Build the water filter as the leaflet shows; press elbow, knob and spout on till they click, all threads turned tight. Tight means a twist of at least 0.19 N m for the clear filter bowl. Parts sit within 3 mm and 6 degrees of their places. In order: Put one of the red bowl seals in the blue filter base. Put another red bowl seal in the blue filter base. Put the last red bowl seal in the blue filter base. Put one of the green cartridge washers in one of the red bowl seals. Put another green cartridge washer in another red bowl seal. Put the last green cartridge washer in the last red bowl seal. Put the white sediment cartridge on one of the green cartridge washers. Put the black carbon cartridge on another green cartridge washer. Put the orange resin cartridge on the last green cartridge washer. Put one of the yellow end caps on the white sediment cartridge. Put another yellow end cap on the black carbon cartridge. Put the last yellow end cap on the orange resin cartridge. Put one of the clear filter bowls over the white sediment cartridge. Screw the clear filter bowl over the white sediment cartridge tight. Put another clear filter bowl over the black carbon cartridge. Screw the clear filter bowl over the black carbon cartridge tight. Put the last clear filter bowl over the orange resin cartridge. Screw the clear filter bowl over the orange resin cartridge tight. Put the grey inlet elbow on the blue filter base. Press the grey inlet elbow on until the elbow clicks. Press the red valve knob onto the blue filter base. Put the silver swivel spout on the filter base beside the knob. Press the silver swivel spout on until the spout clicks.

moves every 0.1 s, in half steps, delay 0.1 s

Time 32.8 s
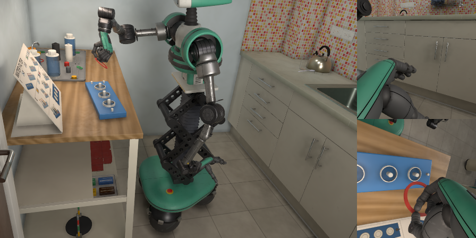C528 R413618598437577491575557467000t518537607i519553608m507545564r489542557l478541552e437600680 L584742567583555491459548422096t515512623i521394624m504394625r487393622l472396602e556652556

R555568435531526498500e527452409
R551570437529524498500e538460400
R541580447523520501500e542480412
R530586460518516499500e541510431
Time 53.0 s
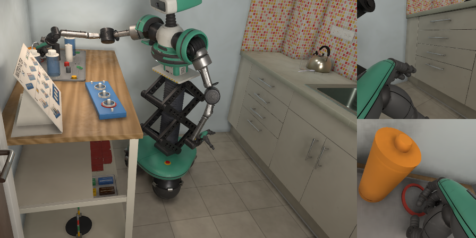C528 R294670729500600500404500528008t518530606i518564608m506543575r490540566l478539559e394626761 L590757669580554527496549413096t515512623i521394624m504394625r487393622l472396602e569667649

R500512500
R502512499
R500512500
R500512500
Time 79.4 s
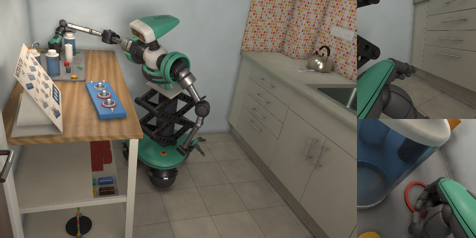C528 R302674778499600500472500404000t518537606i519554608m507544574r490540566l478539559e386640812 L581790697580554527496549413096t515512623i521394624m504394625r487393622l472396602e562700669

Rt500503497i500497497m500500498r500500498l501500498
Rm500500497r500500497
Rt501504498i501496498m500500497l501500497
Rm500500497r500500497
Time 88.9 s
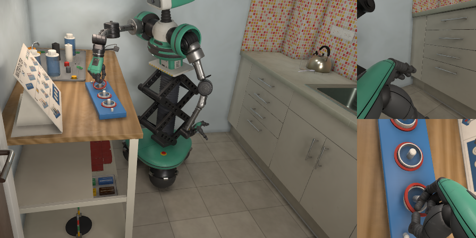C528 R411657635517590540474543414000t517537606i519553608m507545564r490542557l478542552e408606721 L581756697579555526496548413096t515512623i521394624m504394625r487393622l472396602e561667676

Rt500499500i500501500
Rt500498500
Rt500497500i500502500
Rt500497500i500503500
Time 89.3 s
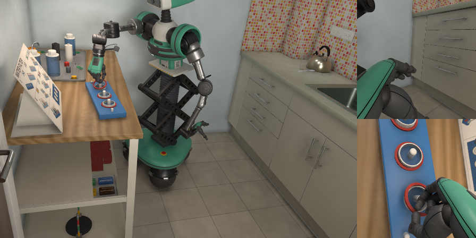C528 R411657635517590540474543414000t517536606i519554608m507545564r490542557l478542552e408606721 L581756697579555526496548413096t515512623i521394624m504394625r487393622l472396602e561667676

Rt500496500i499505500
Rt500499500i499506500m500499502r500499502l500499501
Ri499506500
Ri499505500
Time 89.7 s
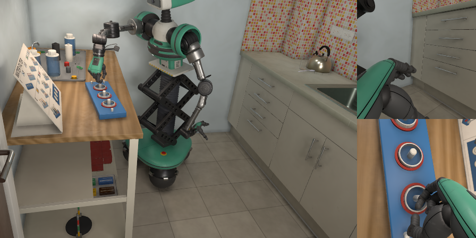C528 R411657636517590540474543414004t517532606i518558608m507545565r490542557l478541552e408606721 L581756697579555526496548413096t515512623i521394624m504394625r487393622l472396602e561667676

R500498500
R500474500i499503501
R500450500e502462499
R500454500i500499500m500500502r500500502l501500502e502462499
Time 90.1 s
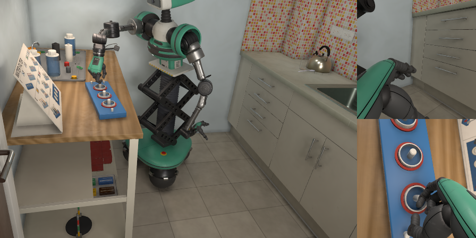C528 R411655636517590540474543414005t517533606i518563608m507544566r490541559l478541553e408606721 L581756697579555526496548413096t515512623i521394624m504394625r487393622l472396602e561667676

R500478500i500498500m500500505r500500503l501499504
Rm500500506r500500504l500500503
Rm500500505l500500503
Ri500499500r500500502l500500502
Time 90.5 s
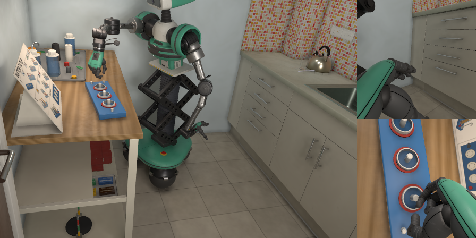C528 R411649636517590540474543414004t517533606i518562608m507544571r490541562l478540556e408601721 L581756697579555526496548413096t515512623i521394624m504394625r487393622l472396602e561667676

R494502510498498501500t500493500i500506500m499500502r500500502
R482508526497492502500t499488501i499511499l500500501
R467516548493484504500t498485502i498516500l500500501
R451524569490476506500t498487502i498513501r500499501
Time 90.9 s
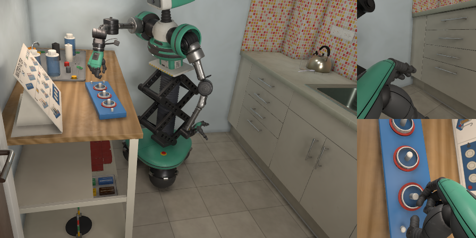C528 R410650637516591539476542413012t517528607i518567608m506543574r490541565l478540558e405602724 L581756697579555527496548413096t515512623i521394624m504394625r487393622l472396602e561667676

R443526583486472508500
R440526589486470508500r500499501l501499501e430516608
R441522591486470508500e443512610
R441520591489468509500e454512611
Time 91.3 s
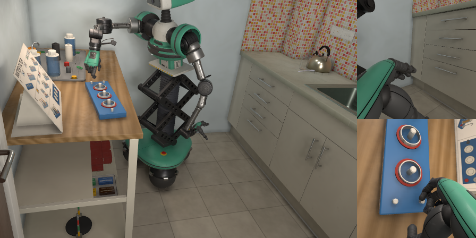C528 R399655653504594533490533406031t515515609i516579609m506544574r490540566l478540559e391606742 L581756697579555526496548413096t515512623i521394624m504394625r487393622l472396602e561667676

R439514592489468509500
R439514592489468509500
R437506593486470508500
R438506594486470508500
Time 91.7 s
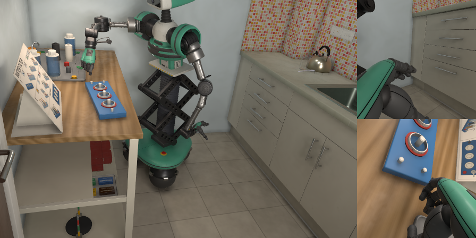C528 R387659671492597524509524403031t515515608i516579609m506544574r490540566l479539560e383608765 L581756697579555526496548413096t515512623i521394624m504394625r487393622l472396602e561667676

R437502593486470508500e500504610
R437502593487468510500e508500603
R437500593489468509500e515496600
R437500593489468509500
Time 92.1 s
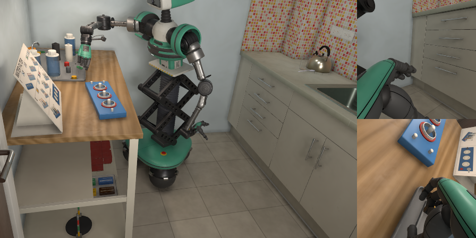C528 R375660689482598511529516406031t515515608i516579609m506544574r490540566l479539560e383610788 L581756697579555526496548413096t515512623i521394624m504394625r487393622l472396602e561667676

R437500593487468510500
R437504593487468510500
R448514575490474506500
R468530545495484503500
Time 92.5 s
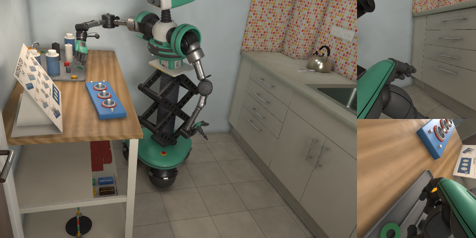C528 R362660707475597497548510413031t515515608i516579609m506544574r490540566l479539560e388610806 L581756697579555526496548413096t515512623i521394624m504394625r487393622l472396602e561667676

R487532519
R496520505
hold
hold
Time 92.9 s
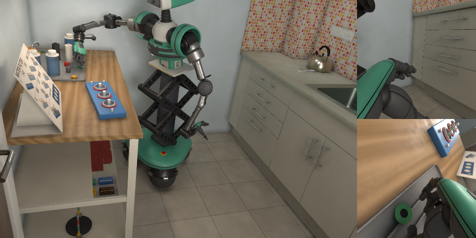C528 R358665713474596492554508416031t515515608i516579609m506544574r490540566l479539560e390611809 L581756697579555526496548413096t515512623i521394624m504394625r487393622l472396602e561667676

hold
R501502502
R500506504499500503500
R500510504
R500510504501500502500
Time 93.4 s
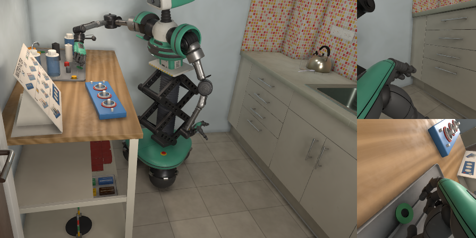C528 R358665713474596493554508416031t515515608i516579609m506544574r490540566l479539560e390611810 L581756697579555526496548413096t515512623i521394624m504394625r487393622l472396602e561667676

R500510504
R500512504501500502500
R500512504
R500510504
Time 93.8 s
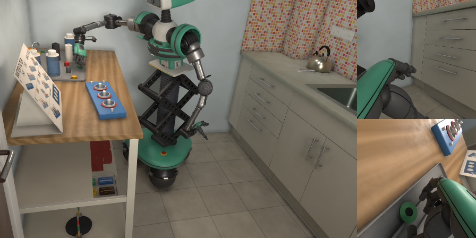C528 R358667714473596493554509416031t515515608i516579609m506544574r490540566l479539560e390611810 L581756697579555526496548413096t515512623i521394624m504394625r487393622l472396602e561667676

R500510504501500502500
R499512503
R501512502
R500512500
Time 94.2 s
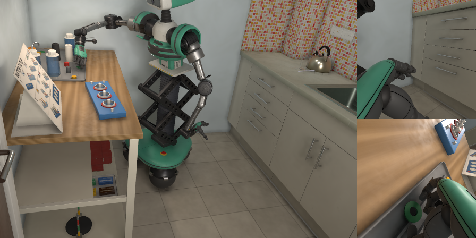C528 R358670715471596493554510416031t515515608i516579609m506544574r490540566l479539560e390612811 L581756697579555526496548413096t515512623i521394624m504394625r487393622l472396602e561667676

R500512500t500502498i500498499
R500508500t501504498i501495499
R500498500t501504498
Rt501505500i500496500
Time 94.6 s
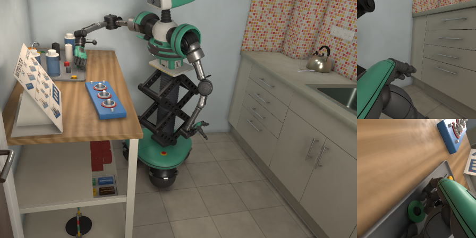C528 R358672715471596493554510416030t515516607i516578608m506544574r490540566l479539560e390612811 L581756697579555526496548413096t515512623i521394624m504394625r487393622l472396602e561667676

Rt501505500i500495500
Ri501495500
Ri501495500
R500500500t500501500i500495500
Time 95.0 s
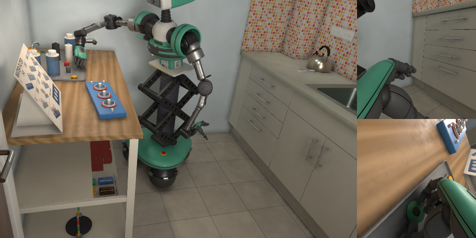C528 R358672715471596493554510416021t516521607i517572608m506544574r490540566l479539560e390612811 L581756697579555526496548413096t515512623i521394624m504394625r487393622l472396602e561667676

Rt500498499i500499499
Rt499501499i500497498m501500498r500500498l500500498
Rt500502499m501500497r500500497
Rt500504499i501496499m500500497l501500497
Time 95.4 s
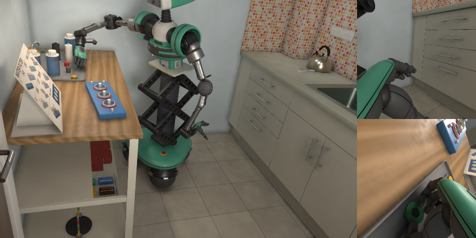C528 R358672715471596493554510416020t517521606i517569608m506544574r490540566l479539560e390612811 L581756697579555526496548413096t515512623i521394624m504394625r487393622l472396602e561667676

Ri501495499m500500497r500500497
Rt500503499m500500497r500500497l501501497
Rm500500497r500500497
hold
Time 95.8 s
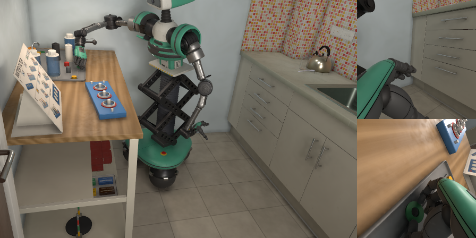C528 R358672715471596493554510416019t517522607i517570608m506544570r490540562l479539556e390612811 L581756697579555526496548413096t515512623i521394624m504394625r487393622l472396602e561667676

Rm500500497r500501498l500500498
hold
hold
R500492500m500501498r499501498l500501499
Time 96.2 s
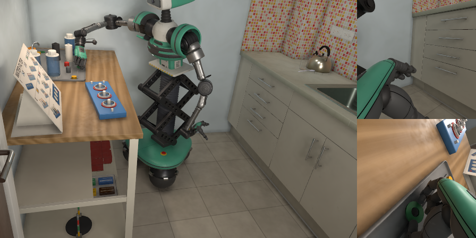C528 R358672715471596493554510416019t517522607i517569608m506544566r491541559l479540553e390612811 L581756697579555526496548413096t515512623i521394624m504394625r487393622l472396602e561667676

R501484497
R507476484499506498500
R517474465498512497500
R533474433497520495500
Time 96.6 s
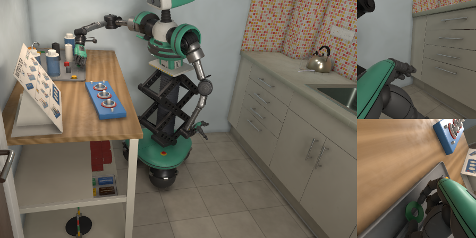C528 R359668713472596494552510415020t517522607i517570608m506545564r490541558l479541552e390612810 L581756697579555526496548413096t515512623i521394624m504394625r487393622l472396602e561667676

R546476407498528492500
R552476393497532490500
R554478392497534490500e476502424
R552478393495534491500e479498418
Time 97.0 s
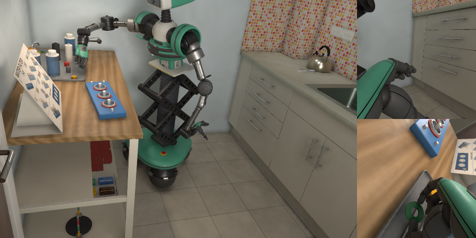C528 R366665698476597497538507408020t517522607i517570608m506545564r490541558l479541552e386613800 L581756697579555526496548413096t515512623i521394624m504394625r487393622l472396602e561667676

R553478394495534491500e483498413
R553476394494532490500e489500407
R553478394496534489500e495500402
R552478393497534490500e502498398
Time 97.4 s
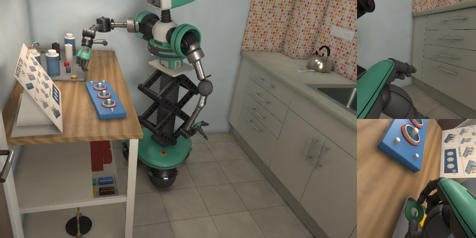C528 R378660674483598500513502401020t517522607i517570608m506545564r490541558l479541552e383613783 L581756697579555526496548413096t515512623i521394624m504394625r487393622l472396602e561667676

R553478394497534490500e509496394
R553478394495534491500e517494392
R553478394495534491500e526492391
R553478394495534491500e535490391
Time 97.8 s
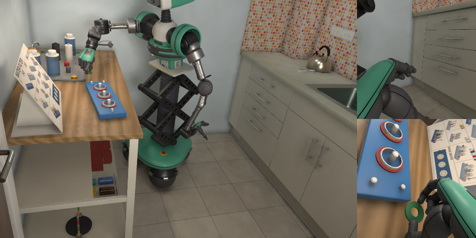C528 R388656652489599502489500401020t517522607i517570608m506545564r490541558l479541552e384612762 L581756697579555526496548413096t515512623i521394624m504394625r487393622l472396602e561667676

R553480394497534490500e545488392
R551480395497534490500e555486391
R550480398497532490500
R542482416496526493500
